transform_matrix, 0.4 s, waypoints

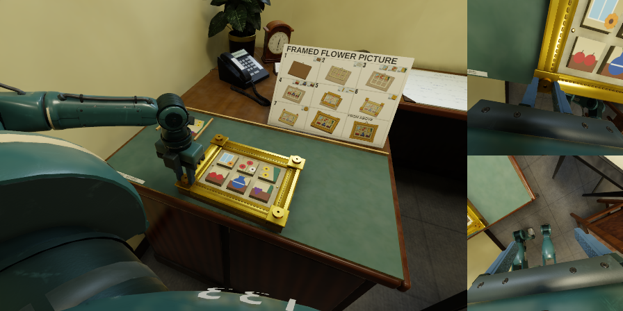R 373 -185 1047, 0 0 -100, 0 -100 0, 110. L 340 400 816, 0 0 -100, 21 -98 0, 27. Base. Head 37 43. Camera 95 50 1277, 58 44 -68, 61 -80 0
right matrix: 1.000 0.000 -0.001 0.373 0.000 -1.000 0.000 -0.185 -0.001 0.000 -1.000 1.047; gripper: 0.110
left matrix: 0.977 0.214 0.004 0.340 0.214 -0.977 0.004 0.400 0.005 -0.003 -1.000 0.816; gripper: 0.027
base: 0.000 0.000 0.000
head: 0.650 0.750

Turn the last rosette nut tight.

left matrix: 0.812 -0.584 -0.002 0.339 -0.584 -0.812 0.004 0.400 -0.004 -0.002 -1.000 0.816; gripper: 0.000
head: 0.648 0.750
